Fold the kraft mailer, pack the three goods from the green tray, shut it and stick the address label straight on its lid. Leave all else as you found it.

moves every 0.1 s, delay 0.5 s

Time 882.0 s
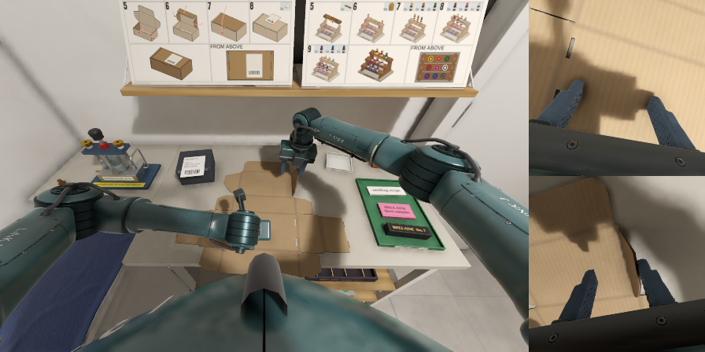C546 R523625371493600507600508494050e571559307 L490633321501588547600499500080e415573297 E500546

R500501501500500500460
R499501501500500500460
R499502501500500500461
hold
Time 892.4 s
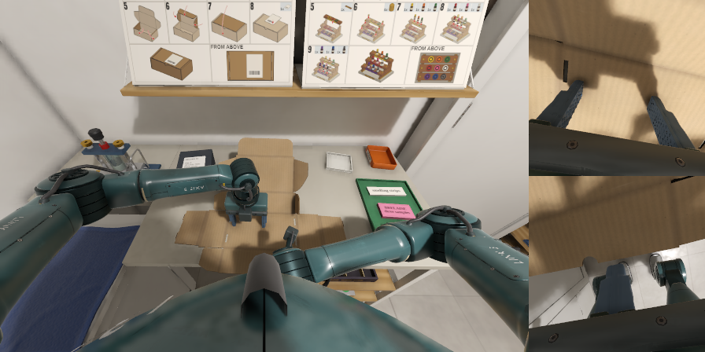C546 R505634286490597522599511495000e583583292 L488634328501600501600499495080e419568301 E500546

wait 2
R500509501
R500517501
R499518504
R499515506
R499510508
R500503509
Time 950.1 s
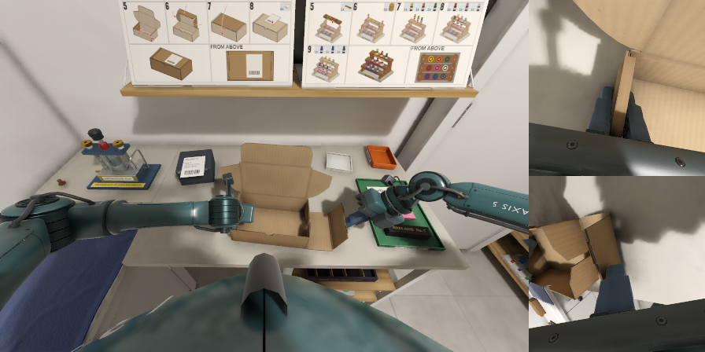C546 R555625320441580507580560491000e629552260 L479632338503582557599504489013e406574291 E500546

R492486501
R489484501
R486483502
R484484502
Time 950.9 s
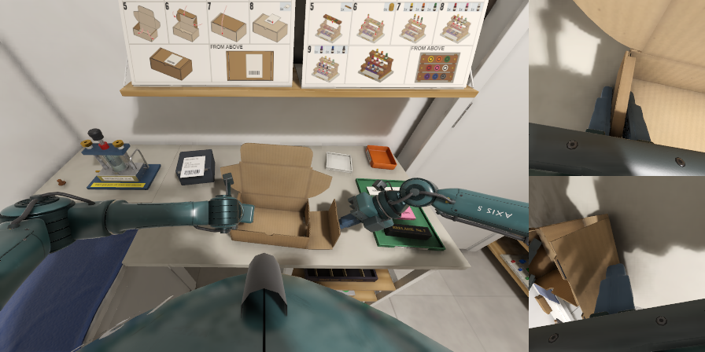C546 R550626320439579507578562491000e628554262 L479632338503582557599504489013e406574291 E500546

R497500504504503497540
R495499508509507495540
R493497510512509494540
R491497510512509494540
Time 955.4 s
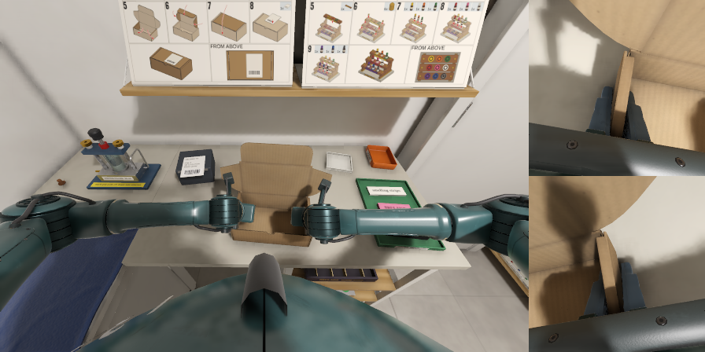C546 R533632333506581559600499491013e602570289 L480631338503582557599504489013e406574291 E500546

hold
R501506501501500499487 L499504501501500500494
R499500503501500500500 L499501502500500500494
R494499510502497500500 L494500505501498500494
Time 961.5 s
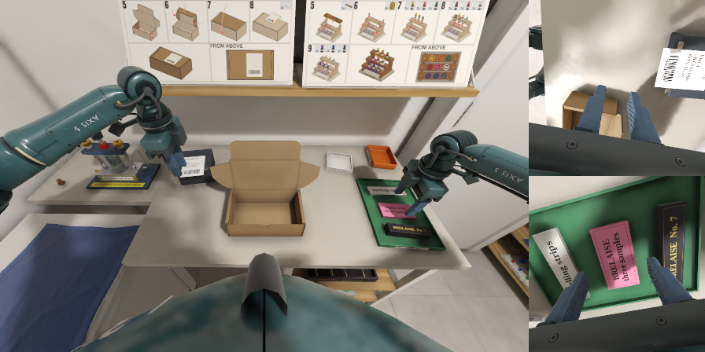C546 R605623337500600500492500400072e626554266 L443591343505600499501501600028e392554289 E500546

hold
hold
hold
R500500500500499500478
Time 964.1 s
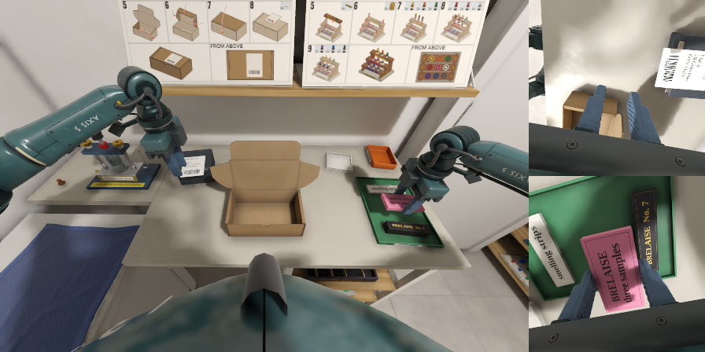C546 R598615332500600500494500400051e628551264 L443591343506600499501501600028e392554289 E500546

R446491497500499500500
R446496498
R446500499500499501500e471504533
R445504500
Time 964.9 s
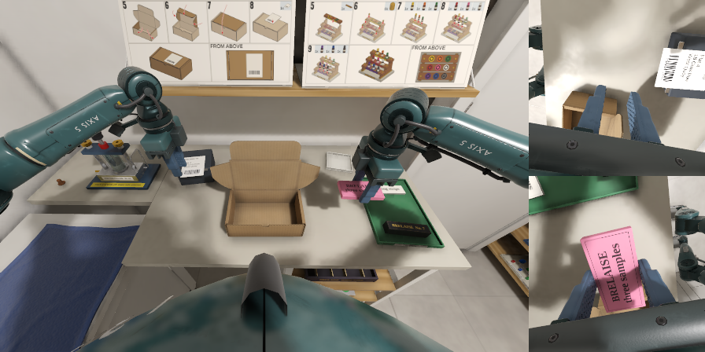C546 R557596327500600500496500400051e616552282 L443591343505600499501500600028e392554289 E500546

R449518505
R452522506
R457528509
R465532511
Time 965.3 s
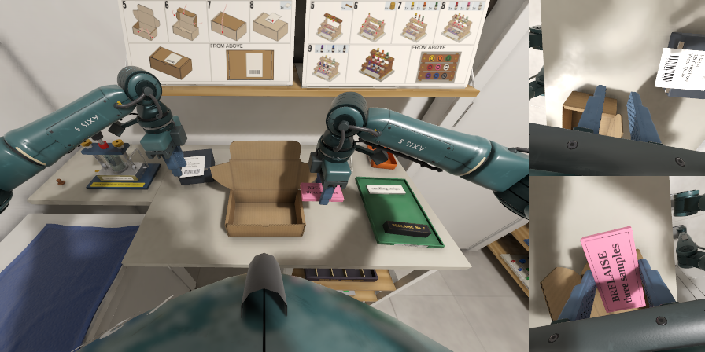C546 R533599327501600500498500400051e600554296 L443591343505600499501500600028e392554289 E500546

R480522507
hold
hold
R501500500500499500500
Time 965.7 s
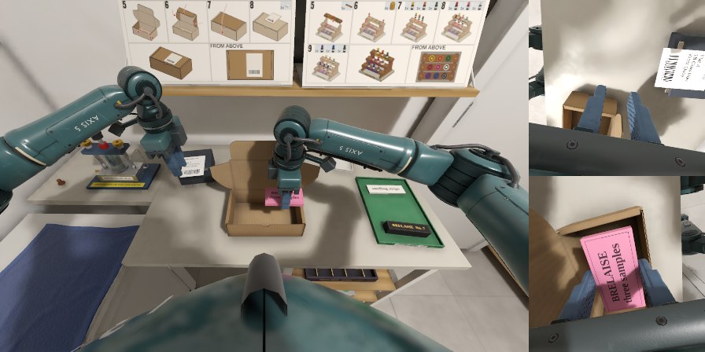C546 R511607329500600500499500400051e581559304 L443591343505600499501500600028e392554289 E500546

hold
hold
R500518500
R500536499
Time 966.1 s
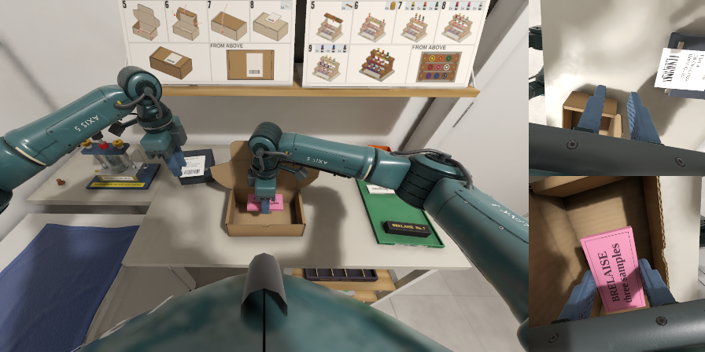C546 R501616332500600500499500400051e571563305 L443591343505600499501500600028e392554289 E500546

R500541498
R500536498
R500527499
R500518500
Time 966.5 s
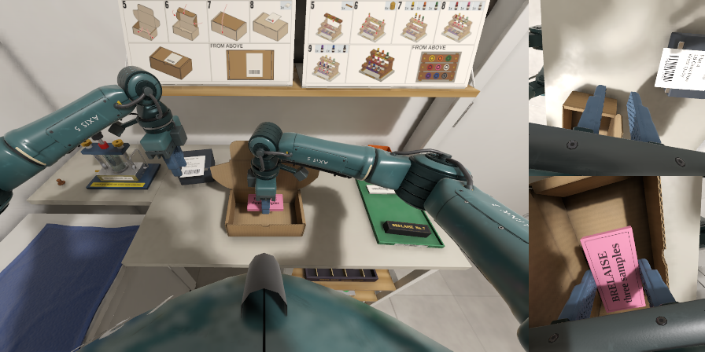C546 R501616331500600500500500400051e571563305 L443591343506600499501501600028e392554289 E500546

R500509500
R500505500
R500505500500499500500
hold
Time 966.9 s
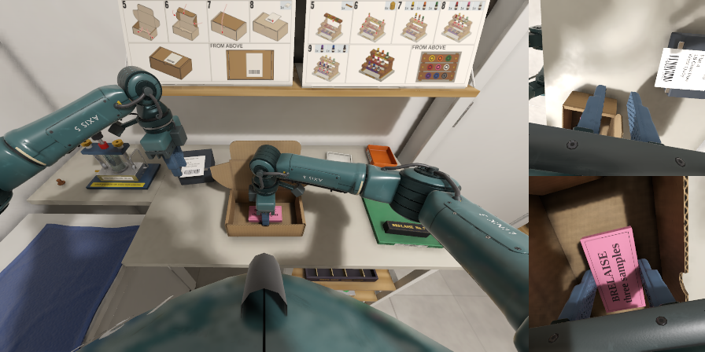C546 R501632331500600500500500400051e570569303 L443591343506600499501501600028e392554289 E500546

hold
R500500500500500500500
hold
hold
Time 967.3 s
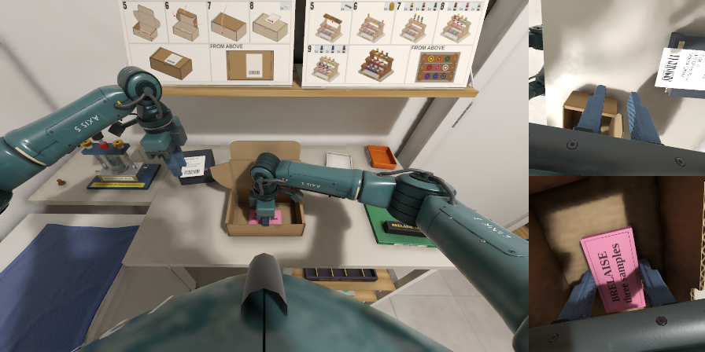C546 R501635331500600500500500400051e569571303 L443591343505600500501500600028e392554289 E500546

hold
R500500501500500500514
hold
hold
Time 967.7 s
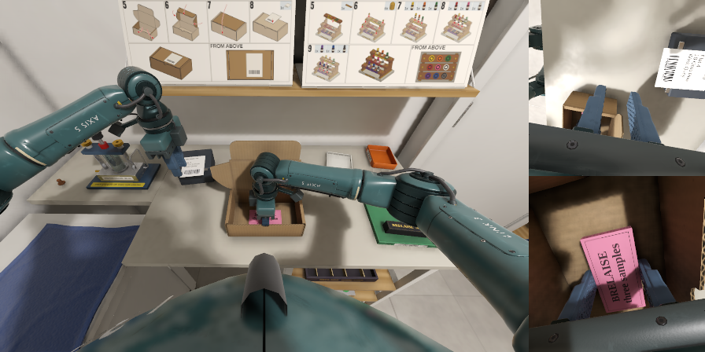C546 R501635331500600499500499400051e569571302 L443591343506600499501501600028e392554289 E500546

hold
hold
R500492499501500500500
R500481499
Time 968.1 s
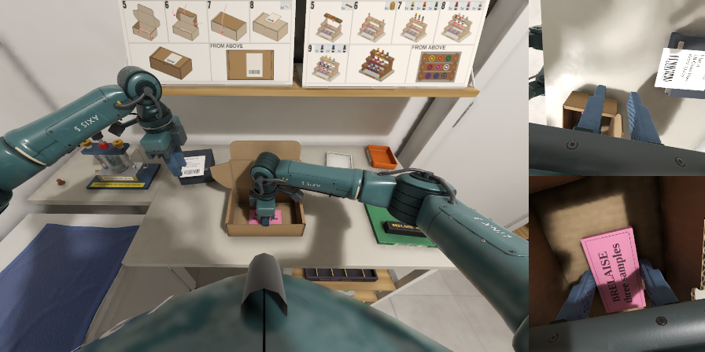C546 R501635331500600499500499400059e569571302 L443591343506600499501500600028e392554289 E500546

R503467500
R507456499
R517455497
R530462495
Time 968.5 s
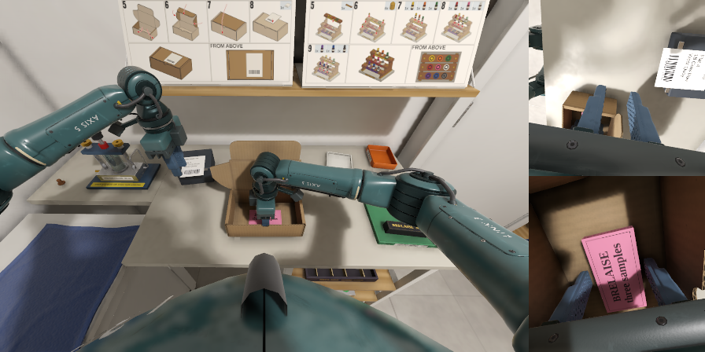C546 R501635331500600499500499400065e569571302 L443591343506600499501500600028e392554289 E500546

R542473495
R549484495
R552493497
R552499499
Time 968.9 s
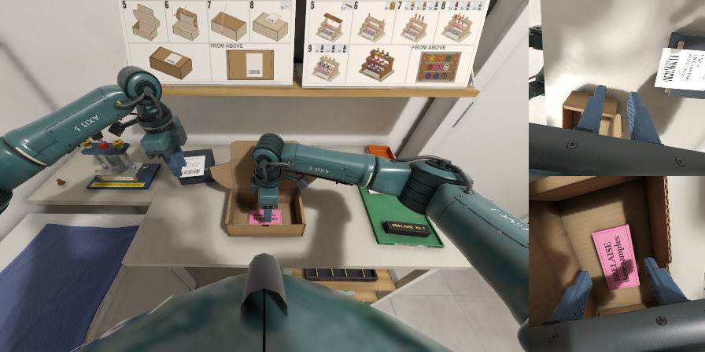C546 R503619330500600500501500400065e573565304 L443591343506600499501501600028e392554289 E500546

R552504502
R552506505
R552508508500501500500
R551510510
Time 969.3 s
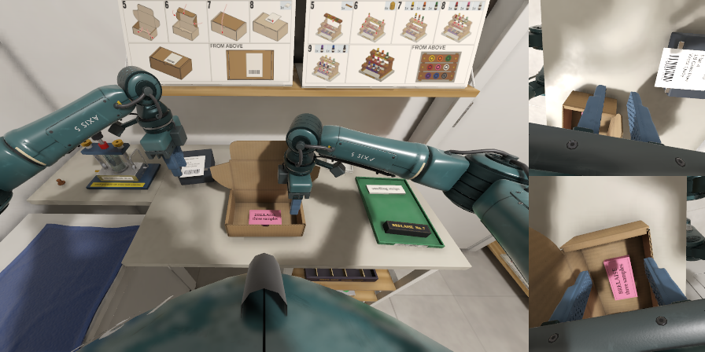C546 R522609329500600501500501400065e589559301 L443591343506600499501501600028e392554289 E500546

R550511512
R550511514
R548512516
R547514518500501499500
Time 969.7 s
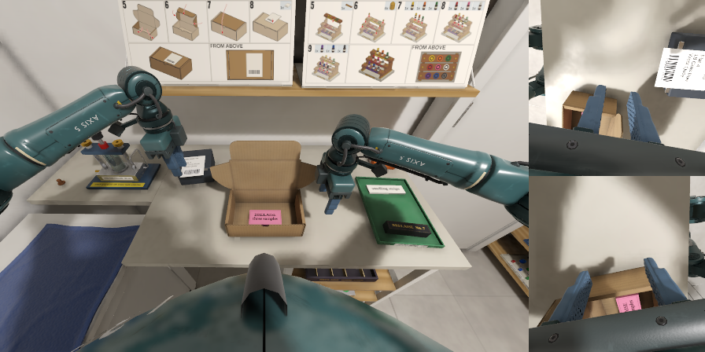C546 R545610330500600500500500400065e606557290 L443591343506600499501501600028e392554289 E500546

R546515521
R545515524
R541515527
R536515530500500500500
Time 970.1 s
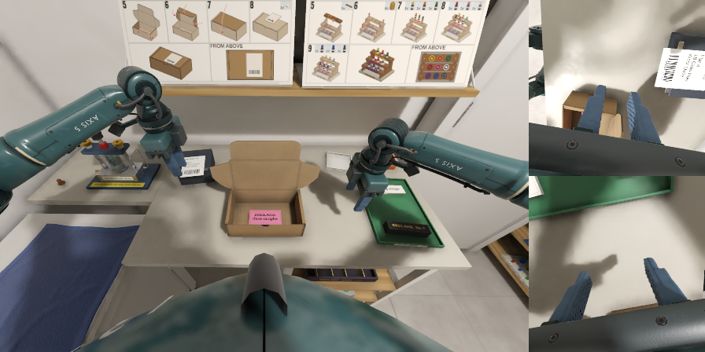C546 R567615336499600500499500400065e616555280 L443591343506600499501500600028e392554289 E500546

R528514533
R520511534
R511507523
R503502509
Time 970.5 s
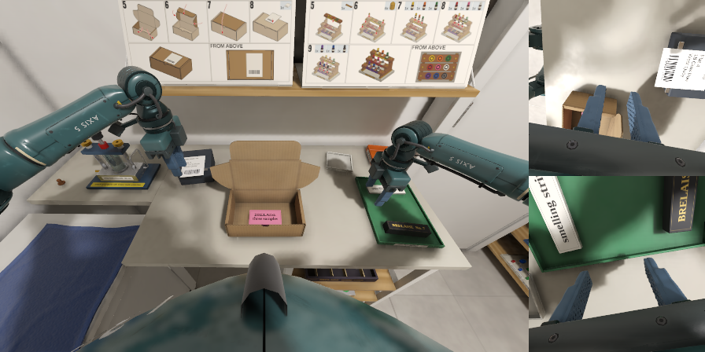C546 R587622345500600500498500400065e619556278 L443591343506600500501500600028e392554289 E500546

hold
hold
R514507501
R526514502
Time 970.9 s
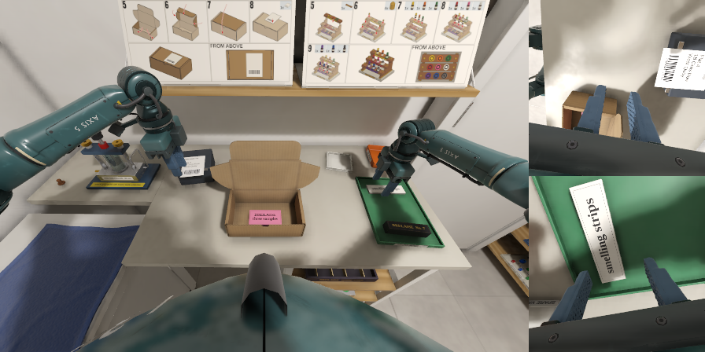C546 R599627359499600500498500400065e611558285 L443591343505600499501500600028e392554289 E500546

R522517501
R510516500
R502510500
hold
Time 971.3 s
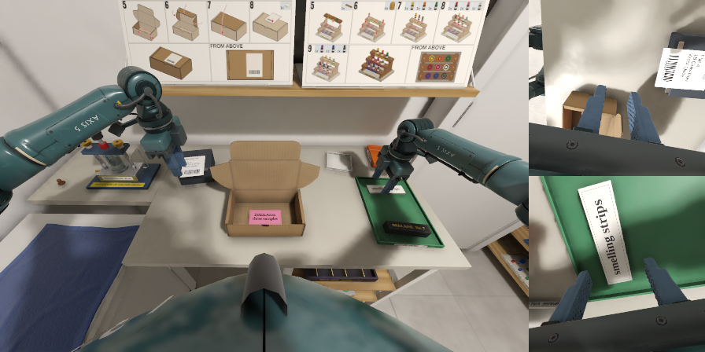C546 R599628360500600500499500400065e610558287 L443591343506600499501500600028e392554289 E500546

R500501500
hold
R500501500500500500468
hold
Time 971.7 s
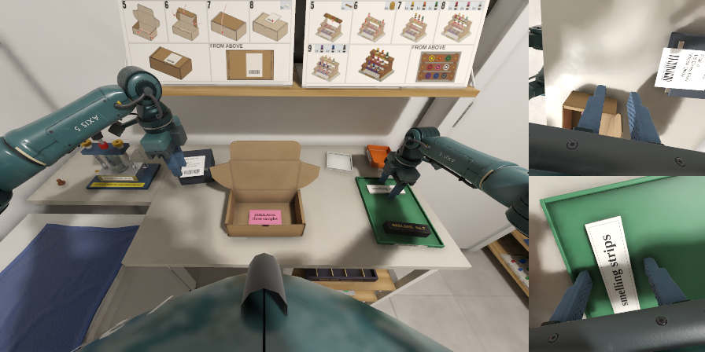C546 R607635360499600500498500400065e608561287 L443591343506600499501500600028e392554289 E500546

R500500501
hold
hold
hold
hold
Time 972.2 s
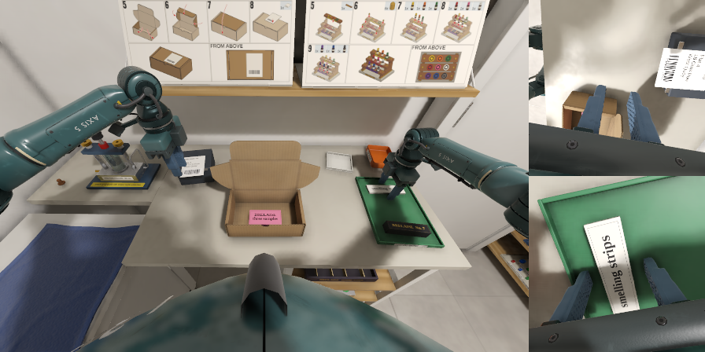C546 R607635360500600500499500400060e608561288 L443591343506600499501500600028e392554289 E500546

hold
R494485489
R487470477
R478470470
R469478468500499500500
R462484471
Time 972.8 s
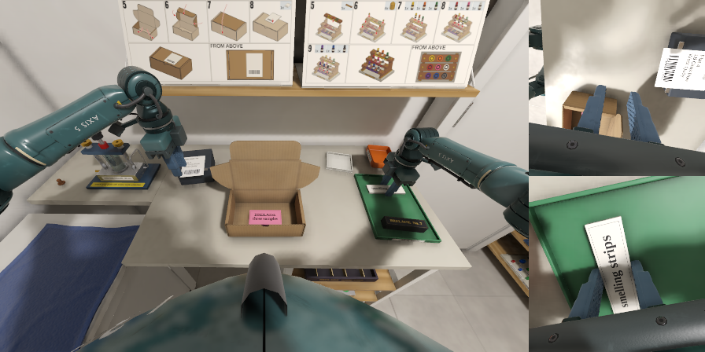C546 R607635360500600500499500400035e608561288 L443591343506600499501501600028e392554289 E500546

R458486475
R455487478
R454487481
R453488484
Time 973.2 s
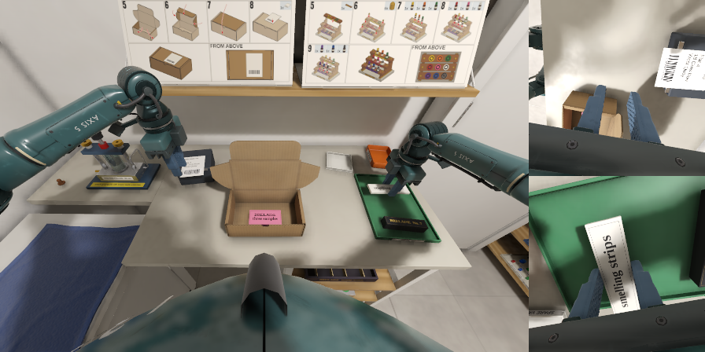C546 R602625353500600500499500400035e616557280 L443591343506600499501500600028e392554289 E500546

R452489486
R452491488
R451492489e483501520
R451493491
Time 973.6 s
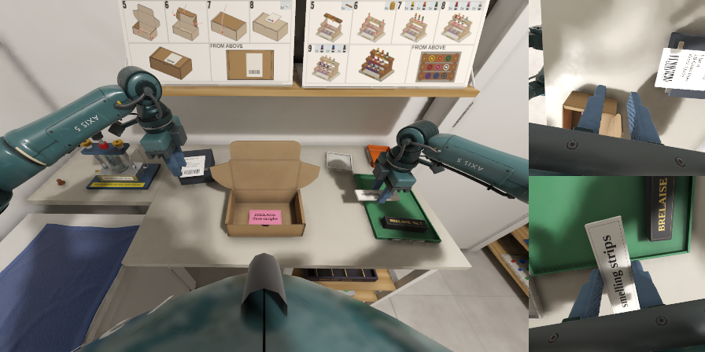C546 R584619341500600500499500400035e620555275 L443591343506600499501501600028e392554289 E500546

R450494493
R449496495500499501500
R450498497
R450500499
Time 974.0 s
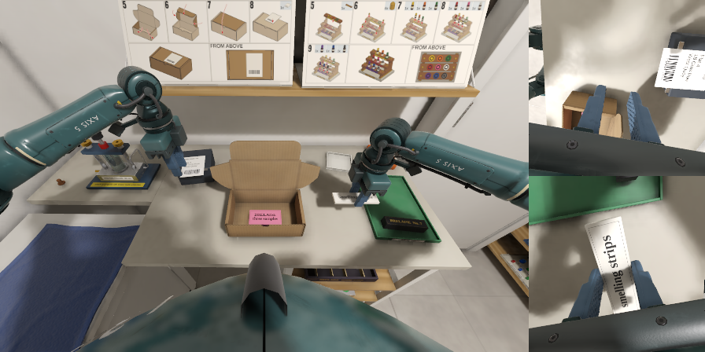C546 R560614334500600500499500400035e614556283 L443591343505600499501501600028e392554289 E500546

R450501499
R450503500
R450506501
R450508501
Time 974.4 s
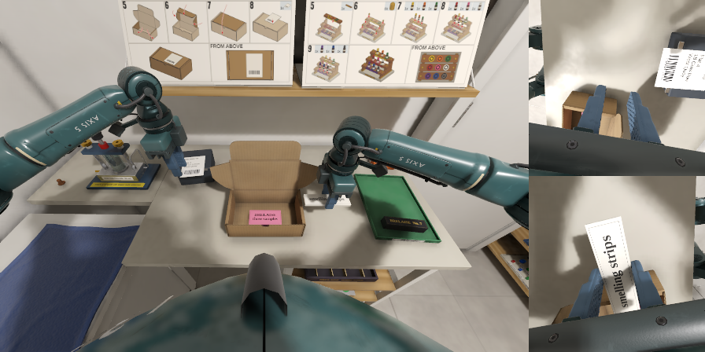C546 R541612331500600500500500400035e605558291 L443591343505600499501501600028e392554289 E500546

R454509501
R472506500
R491503500
hold
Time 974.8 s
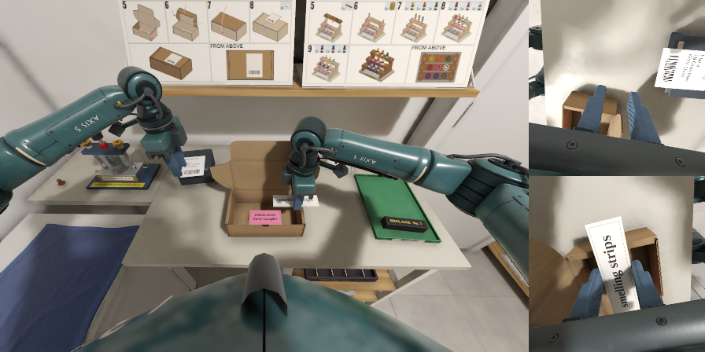C546 R519612330500600500500500400035e588561301 L443591343505600499501501600028e392554289 E500546

hold
R500516500
R499532500
R499534500
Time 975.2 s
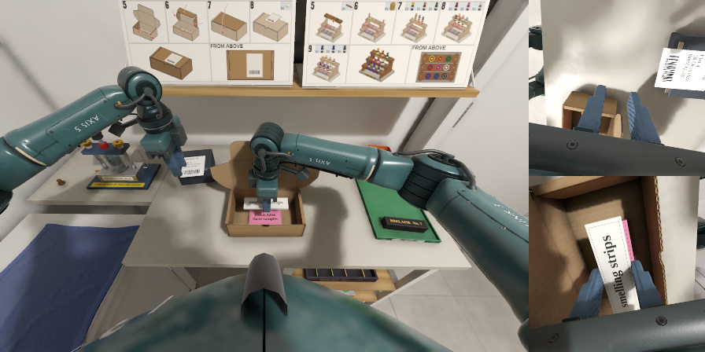C546 R501616331500600500500500400035e572563305 L443591343506600499501501600028e392554289 E500546

R500528500
R500522500
R500516500
R500507500
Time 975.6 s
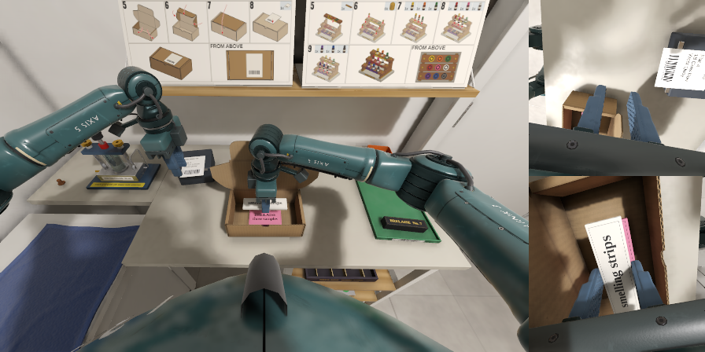C546 R501618331500600500500500400035e572564305 L443591343506600499501500600028e392554289 E500546

R500503500
hold
hold
R500500500
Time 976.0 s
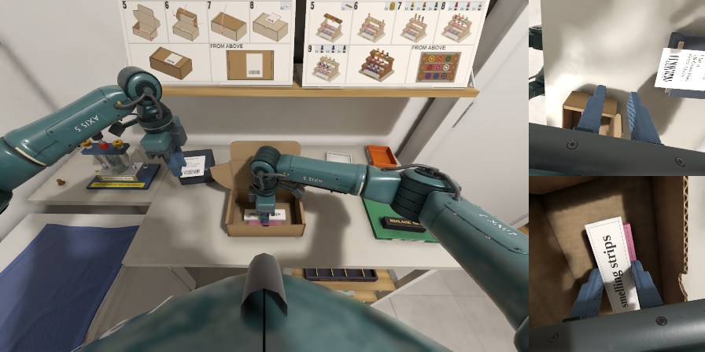C546 R501631331500600500500500400035e570569303 L443591343506600499501500600028e392554289 E500546

hold
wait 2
R500500501500500500514
hold
hold
